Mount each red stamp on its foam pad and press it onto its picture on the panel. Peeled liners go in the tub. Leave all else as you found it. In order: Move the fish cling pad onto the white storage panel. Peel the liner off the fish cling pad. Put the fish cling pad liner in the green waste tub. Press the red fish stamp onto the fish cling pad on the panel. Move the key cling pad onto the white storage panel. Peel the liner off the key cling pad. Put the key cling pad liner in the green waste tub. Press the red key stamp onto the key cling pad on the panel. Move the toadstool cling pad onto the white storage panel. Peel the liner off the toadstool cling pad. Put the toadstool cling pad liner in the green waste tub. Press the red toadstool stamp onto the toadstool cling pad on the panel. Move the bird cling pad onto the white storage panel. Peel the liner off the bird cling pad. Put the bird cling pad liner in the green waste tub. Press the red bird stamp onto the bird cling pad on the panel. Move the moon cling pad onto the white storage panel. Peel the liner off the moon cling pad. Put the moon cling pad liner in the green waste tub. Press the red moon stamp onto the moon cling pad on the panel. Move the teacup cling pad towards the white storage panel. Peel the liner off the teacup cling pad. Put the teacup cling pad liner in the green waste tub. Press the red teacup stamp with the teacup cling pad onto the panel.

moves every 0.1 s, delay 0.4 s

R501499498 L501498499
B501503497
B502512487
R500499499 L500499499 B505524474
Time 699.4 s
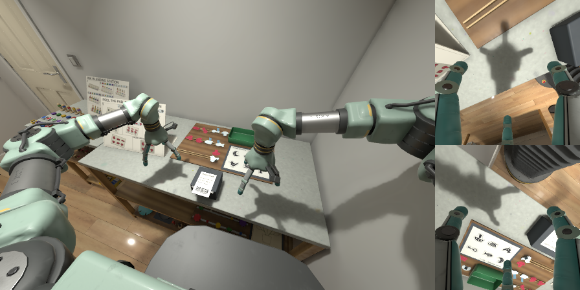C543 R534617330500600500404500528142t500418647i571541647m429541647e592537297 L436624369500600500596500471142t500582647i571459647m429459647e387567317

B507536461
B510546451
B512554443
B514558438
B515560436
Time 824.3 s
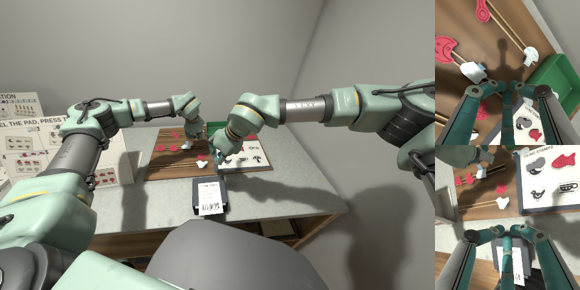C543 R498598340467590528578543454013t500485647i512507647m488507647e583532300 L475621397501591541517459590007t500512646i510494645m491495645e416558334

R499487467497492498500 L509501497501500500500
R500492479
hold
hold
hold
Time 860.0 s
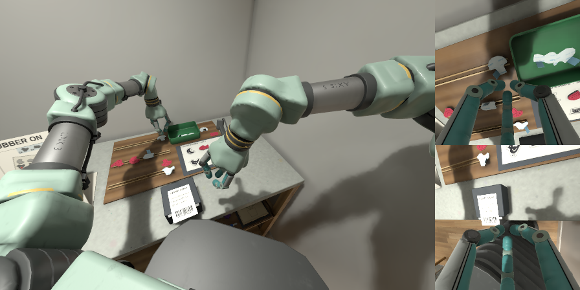C543 R497588311469595508592532477012t500485647i512507647m488507647e585522296 L426617403501600500581499559011t500514647i511493646m488493647e415547333

hold
hold
hold
hold
L502497497
hold
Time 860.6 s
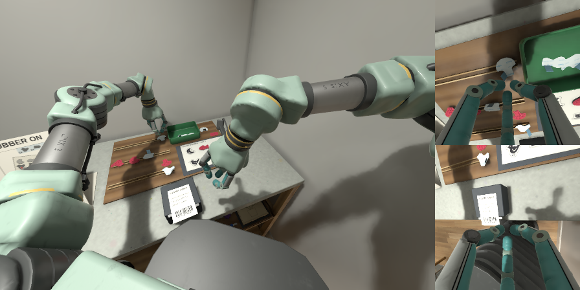C543 R497588311469595508592532477012t500485647i512507647m488507647e585522296 L423618403500600500579500562011t500514647i511493646m488493647e414548333

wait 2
L500500497501500499500
L496504495505500494500
L490509492510500488500
L485514490516499480500
L484516489519499476500
L489517493517499478500
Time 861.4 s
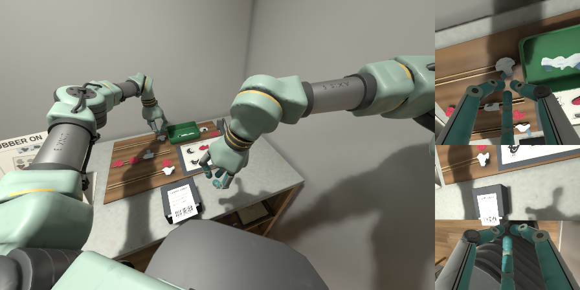C543 R497588311469595508592532477012t500485647i512507647m488507647e585522296 L423617403500600500579500562011t500514647i511493646m488493647e414548333

L497517498513500485500
L503516502507500492500
L506513502t500495500i497502500m504503500
L504507501i496502500m505503500
Lt500494500
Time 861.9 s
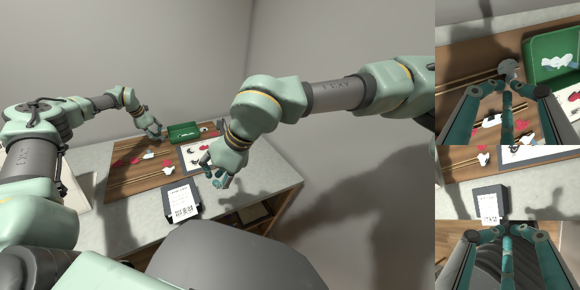C543 R497588311469595508592532477012t500485647i512507647m488507647e585522296 L419623401524595519575469559011t500514647i511493646m488493647e392554321

Lt500494500i495503500m505503500
Lt500500499m501501499
Lt500494496i494504496m508505495
Lt500485491i484510488m518511487
Lt500477486i476514479m526516479
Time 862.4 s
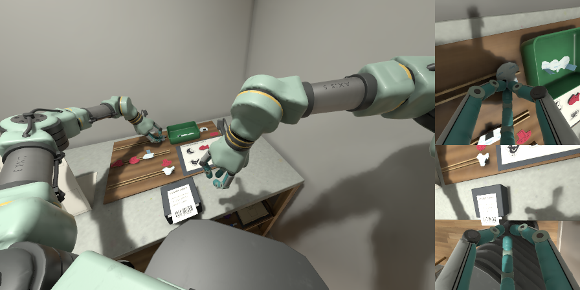C543 R497588311469595508592533477012t500485647i512507647m488507647e585523296 L419629402531592525572461557004t500509647i509495647m492495647e390558319

Lt500477485i475515478m526516477
L501498498i475515478m526516477
hold
hold
L501491498t500477485i474516477m527517476
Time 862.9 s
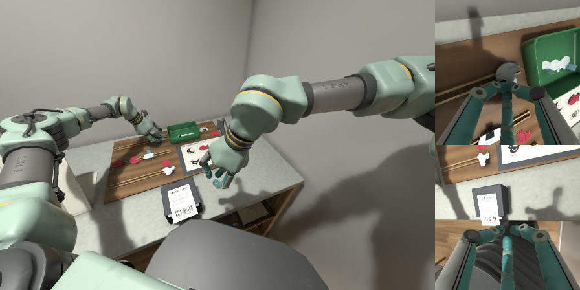C543 R497588311469595508592532477012t500485647i512507647m488507647e585523296 L419629402531592525572461557000t500507646i506496646m495496646e390558319

L501482498500501500500t500477484i473516476m528517475
L502470498500505500500
R500499500t500504500i496498500m504497500 L505463495500511500500
R498503506500502501500t500505500i495497500m505497500 L517464487500518500500
R495509515500505502500t500505500i495497500 L531470478500525500500
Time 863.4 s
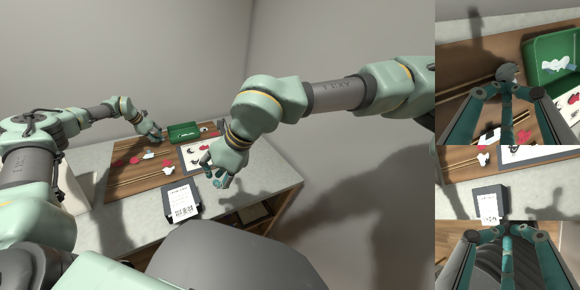C543 R497588311469595508592532477012t500485647i512507647m488507647e585523296 L420628402531592525572461557000t500506646i505496645m495496646e390558319

R492515526500510505500t500505500i495497499m505497499 L545483468500533500500
R489520536500514507500t500505500i495497499m505497499 L553494463500538500500e508494507
R485525545500520510500t500505500 L557501460500542500500e512494509
R482529551500526512500t500504498i494497497m506497497 L559503459500544500500e517495513
R481533555500531514500t500505497i493496496m507496496 L558503459500544500500
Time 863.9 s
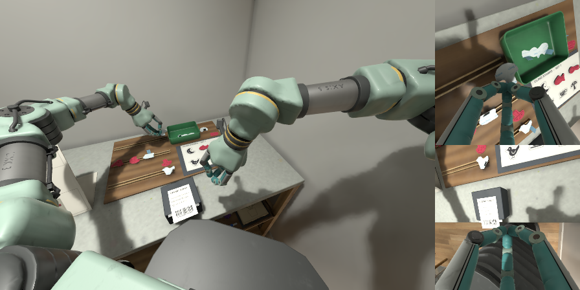C543 R496589314468594509591533474002t500490647i508504647m492505647e584524297 L426616398535592518583461541000t500506646i505496645m495496646e389553319

R480533558501534516500 L558504459499542500500
R480534558501535517500 L552510462499536500500
R479534558501535516500i493496497 L546516467499530500500
R479535554500532515500 L532524476500523500500
R478534550501528513500 L520528486500517500500
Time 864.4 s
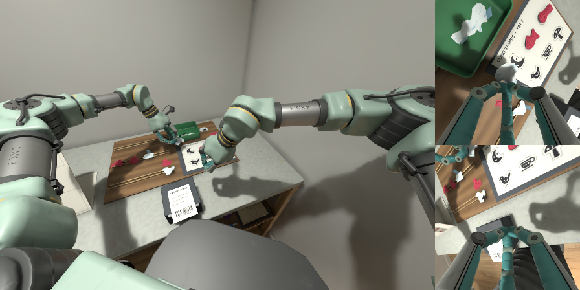C543 R489601334459589520571545447000t500493647i506504647m494504647e581536302 L449616381539592495591461486000t500506646i505496645m495496646e393550321

R480532542501522511500t500505498 L508527493
R482528534501516508500 L503521497
R486523524501510505500 L501512498
R489517516
R493510508
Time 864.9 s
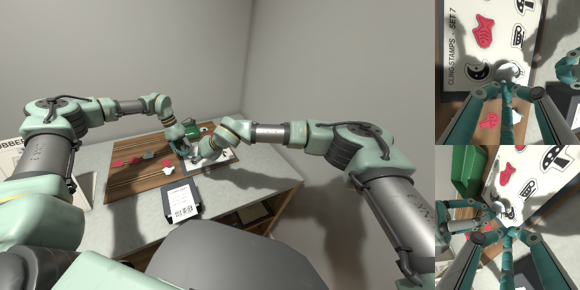C543 R480615358455580540531556423000t500493647i506503648m493504647e572556307 L463625370533592480580461454000t500506646i505496645m495496646e401552327

R497504503i493496496
L501499499500500500500
Rt500504498m506496497
Ri494497497
hold
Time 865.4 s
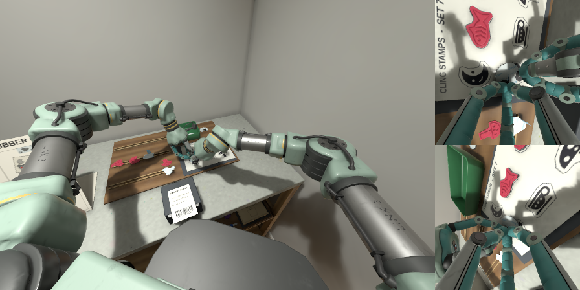C543 R475624367455577546518558421000t500493647i506503648m493504647e564567308 L464629370533592480579461452000t500506646i505496645m495496646e402555328

R499501499500501500500i494497496
R497506501
R495510502500502500500
R496512502
R497511500
R500510500i494497497
R500508499
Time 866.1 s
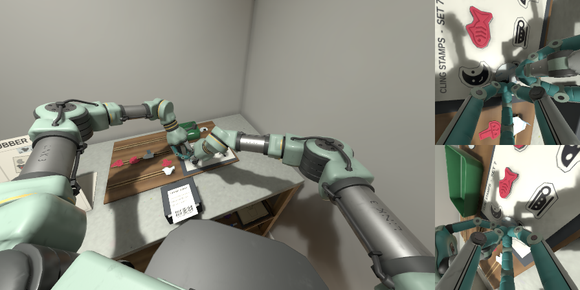C543 R474626368456577546518558420000t500492647i506504647m493503647e562568308 L464629370533592480579461452000t500506646i505496645m495496646e402555328

R501508499
R501509499t500504497
Ri495499498m506497497
R500507499i496500498
Rm506498497
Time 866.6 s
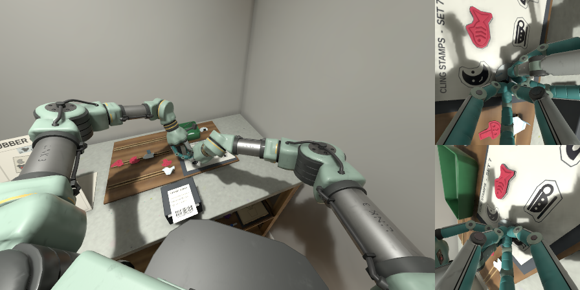C543 R473629369456577547517558421000t500492647i505502647m493503647e560571308 L464629370533592480579461452000t500506646i505496645m495496646e402555328

Rt500505498i497501499
Ri497502499
Rt500504497m505498497
R501508499
R501510498
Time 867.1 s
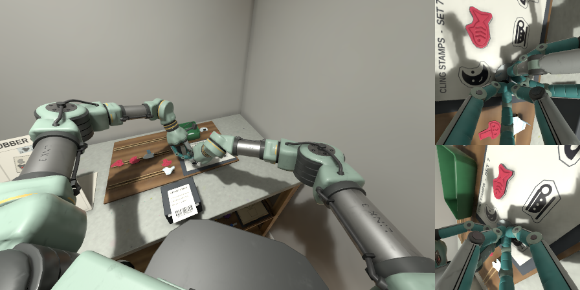C542 R473630369456576547517559421000t500490647i504501645m493502647e560572309 L464629370533592480579461452000t500506645i505496645m495496646e402555329

R501511498t500504498i497503500m505499497
R501512498i498504500
L501497499499500500500
Rt500504498 L502495499498500501500
L503492500496500502500
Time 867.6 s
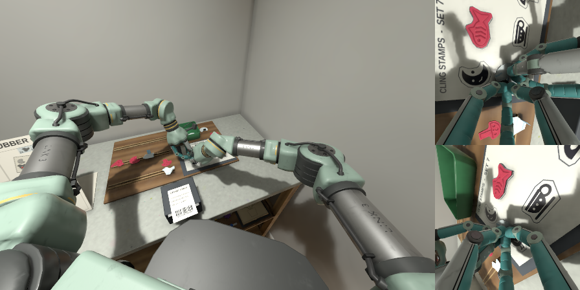C542 R473630369456576547517559421000t500489647i504499644m492500647e560572308 L464629370533592480579461452000t500506645i505496645m495496646e402555329

Ri499506502 L504489500495500503500
L505487500494500503500
Rt500504498i499506501m505501499 L505486500495500503500
L506488499495500503500
L505489499496500502500
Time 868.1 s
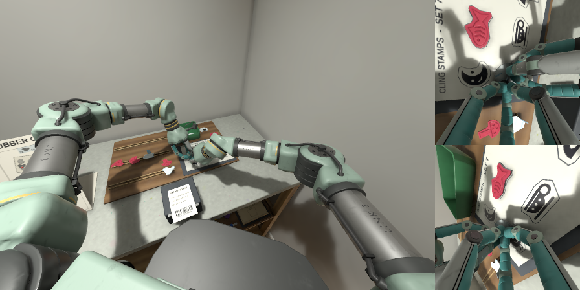C542 R474631369456576548517559421001t500488647i504498643m491499646e560573308 L464629370532592477579461453000t500506645i505495645m495495646e404555329

hold
L504492499t500478485
hold
Rt500504498i499507502
hold
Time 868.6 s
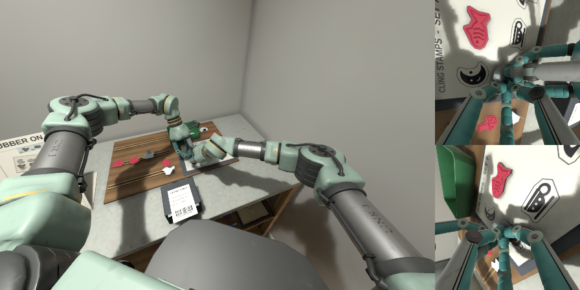C542 R473631369455576548517559421001t500487647i504499643m492497644e561573308 L465626370527592471581462456000t500506645i505494646m495495646e409553332

Ri500507502m503504500
hold
hold
L502494499
Ri501507503
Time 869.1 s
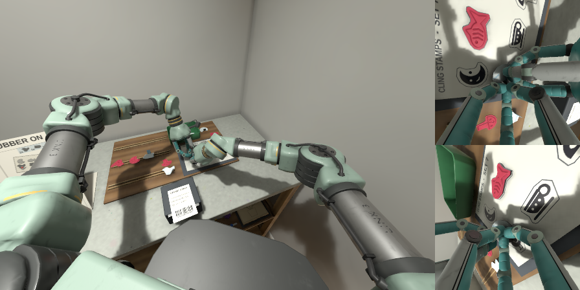C542 R474631369455576548516559421001t500487647i504498642m492497644e561573308 L465626370527592471582462456000t500506645i505494646m495495646e410553332

Rm503503501
Rm502503501
hold
hold
hold
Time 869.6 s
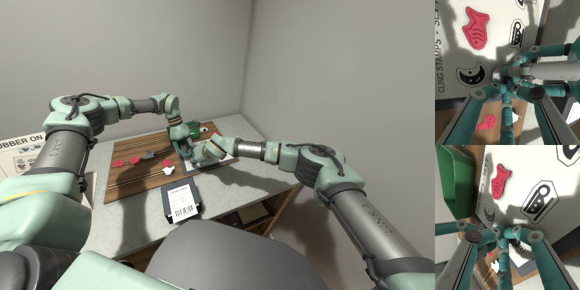C542 R474631369455576548516559421001t500487647i504499642m492497643e561573308 L465626370527592471582462456000t500506645i504494646m495496646e410553332

hold
Ri502507503m501503501
Rt500503498
hold
hold
hold
Ri502507503
Rm501504502
Rm500504502
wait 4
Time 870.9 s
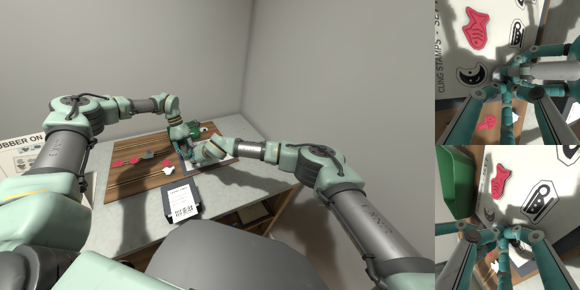C543 R474631369456576548516559421002t500487646i504498641m492496643e561573308 L465626370527592471582462456000t500506645i504494646m495496646e410553332

hold
Ri502506504
hold
hold
Ri502506503
Rm500504502
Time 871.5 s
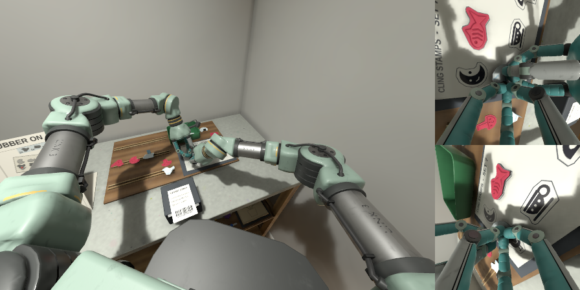C543 R474631369456576548516559421001t500487646i504498641m492496643e561573308 L465626370527592471582462456000t500506645i504494646m495496646e410553332

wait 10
Ri503506504
hold
hold
hold
hold
hold
hold
hold
hold
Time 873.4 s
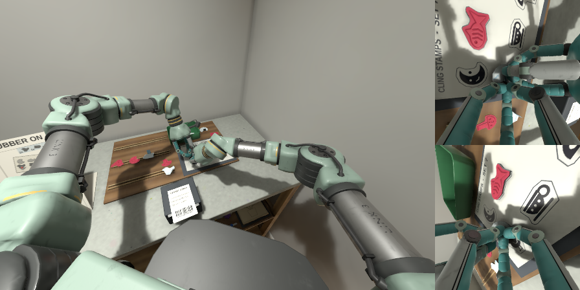C543 R474631369456576548516559421002t500487646i504498641m492496643e561573308 L465626370527592471582462456000t500506646i504494646m495496646e410553332

Ri503505504
hold
hold
Rm500504502
hold
Ri503505503
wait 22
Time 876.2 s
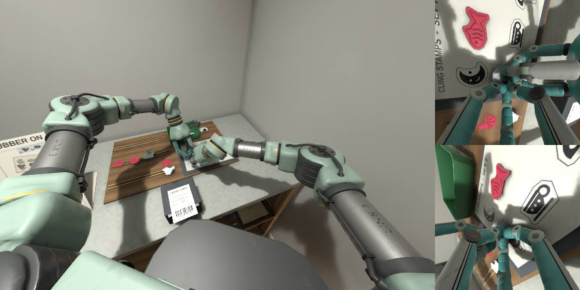C543 R474631369456576548516559421002t500487646i504498641m492496643e561573308 L465626370527592471582462456000t500506646i504494646m495496646e410553332

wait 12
Rt500503498
hold
Rt500503499
hold
hold
hold
hold
hold
R500509497 L502493499
R500510497
R500511497 L502491500
L502491500
R501511498i503505504 L502490500
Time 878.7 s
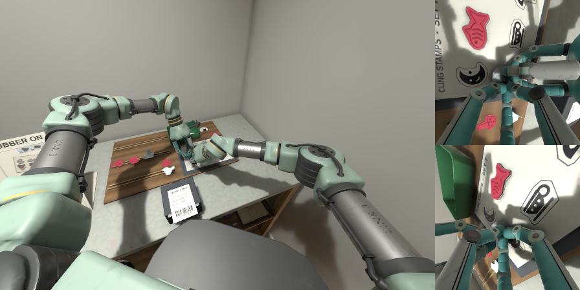C543 R474631369456576548516559421003t500486646i504498641m492495642e561573308 L465626370527592471582462456000t500506646i504494646m495496646e410553332

L502490500
Rt500514493i492499497m512500495 L502490500
Rt500524487i481494488m523494486
Rt500529483i476491482m529492480
R500511497t500528484i476491483m528493481
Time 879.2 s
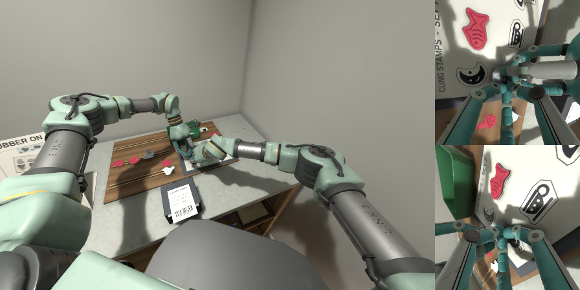C543 R474632369455576548516559421004t500485647i504497640m492494642e561574308 L465625370527592471582462456000t500506646i504493646m495495646e410552332

Rt500529483i475490482m529492479
Rt500529483m530492479
Rt500530482i474489480m531492477 L502493499501500501500t500476484i473519475m529518474
R500512498t500527485i477491485m528494482 L503494499504501506500i473520474m529518473
R500513498t500524487i480493488m525496485 L503496499505501507500
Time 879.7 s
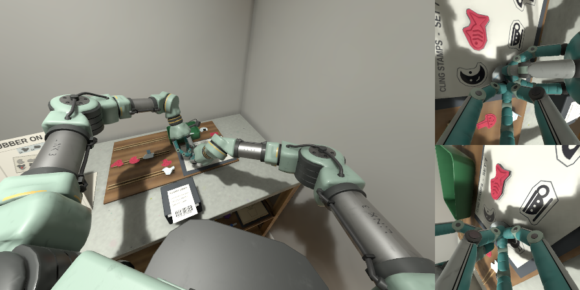C543 R474632369455575548516560421002t500488646i503497641m492494643e561574308 L465625370527592471582462456000t500506646i504493646m495495646e410552332

R499514498t500525486i479492487m526495484 L502498499505501503500t500477483
R499515498t500527486i478492486m527495483 L500500499503500498500
Rt500528485i478491485m528494482 L498502500503500495500
R498516499t500529483i476491483m530494480 L498503500502500495500
R499517499t500530482i476490482m531493479 L499503500502500495500
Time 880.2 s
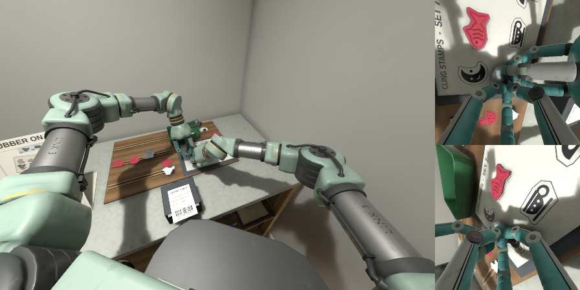C542 R474631369455575548516560422002t500487648i502497642m492494644e561574308 L465625370521594474583469454000t500506646i504494645m495496646e410551333

R499517498i475490481m532492477 L500501500
R499517498t500531481i474489480m532492476 L501499500501500497500
Rt500532480i474489479m533491475
Rt500533479i473488478m534491474
hold
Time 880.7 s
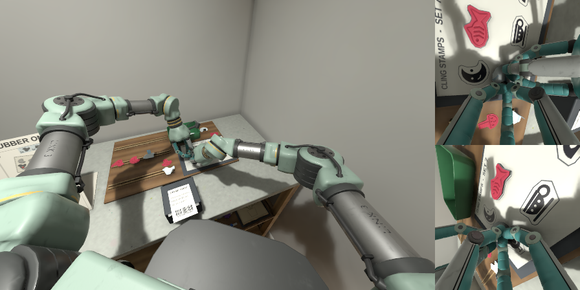C542 R474632370455575548516560422001t500488648i502497642m492494645e560574309 L464627370525594477582467453000t500505646i504494645m494496646e407552331

R500500500500500500500 L500500500500500500500
hold
Rm534491473 Li474519475
hold
R501502498t500530480i473486477
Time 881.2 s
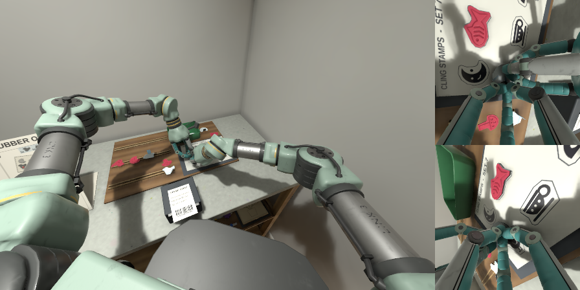C542 R473632370455575549516560422001t500488648i502497642m492494645e560574309 L464627371527594477581466453000t500505646i504494645m494496646e406553331

R501500498 Lt500477484m529517474
R502495496m534489473 L501498499
R505488495498500499500 Li475518476
R511480494495501497500t500529481i473486477m533489473
R519474494491502495500 L502497499
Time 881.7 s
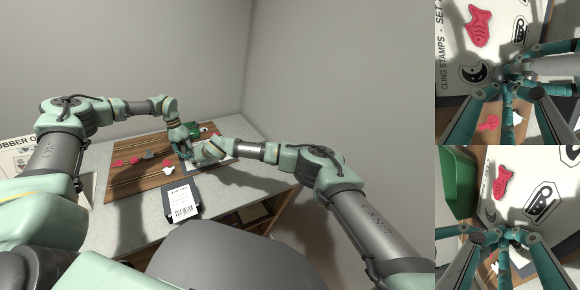C543 R474631369456575549516561422000t500490648i501499643m492496646e561574308 L464627370526594477582466453000t500506646i504494645m494497646e406553330

R530474495485503491500 L507494498500502500500
R537480496482504489500t500525484i478488481m529492478 L515493499500507499500
R538487497482503488500t500519489i485491489m522496486 L527494501500517497500
R533496498485503490500t500512493i493496495m514501493 L537498502501525495500m529516475
R521504499489502493500t500505497i501500500m506505498 L543501502501529494500
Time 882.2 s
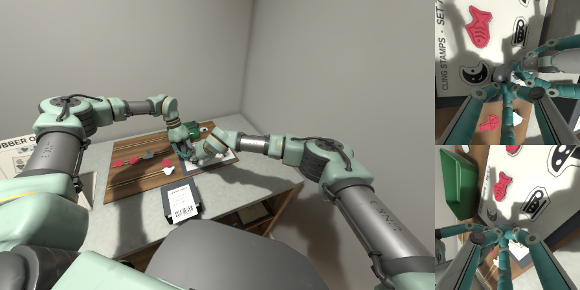C543 R478626368459580545517555418000t500490648i501500644m492496646e563568308 L464627370527594477581466453000t500506646i504495645m494497646e406552329

R510509499 L540504502501527495500
R502508499m506503498 L529508501501519496500
R500504498499500499500 L517510499501511498500
L507508498
Ri499498499
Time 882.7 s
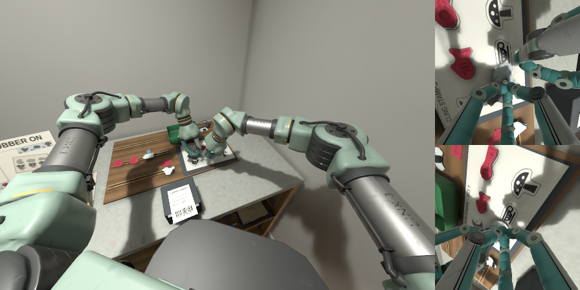C543 R491623367473592527519533408000t500490648i503501644m491499646e563558309 L477626370524592471564462433000t500506646i504495645m494497646e416553334

hold
hold
Rm505501498
Ri500498499
L500498499
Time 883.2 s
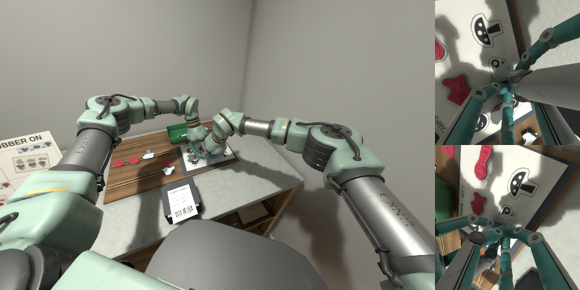C543 R491625367474593526520531407000t500490647i504502644m491500646e561559309 L482629371523592468553461425000t500506646i504495645m494497646e425555337

Ri500498500
hold
hold
R505492494500499500500
R509484489501497500500 L500498499
R513474481501493499500 L497492502
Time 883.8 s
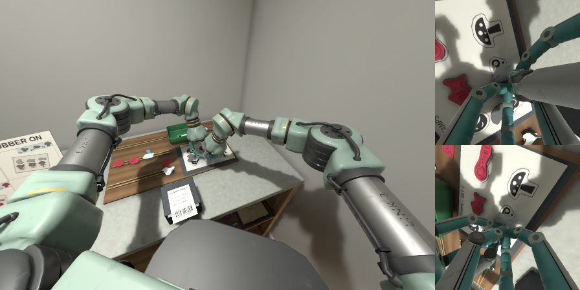C543 R491625367474593526520531407000t500491647i504503644m492501646e561559309 L482629371523592468553461425000t500506646i504495645m494497646e425555337

R514468474502488499500 L493485506500499500500
R513464463503480498500 L487477512500494500500
R511463453504474497500 L481473518500486500500
R507463444505468496500 L473472525500475500500
R505464439505464495500 L467475531500465500500
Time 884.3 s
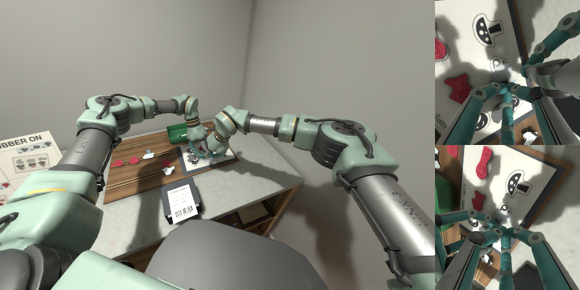C543 R493620363473593525524532408000t500491647i505503645m492501646e565556308 L482628371523592468553461425000t500506646i504495645m494497646e425555337

R504464437505462494500m505500498 L462482534500457500500
R504465437505461494500 L462488535501453500500
R503466439505464495500 L463492534501451500500
R503468442504467496500 L464494534500451500500
R503471449503473497500 L464495534500450500500
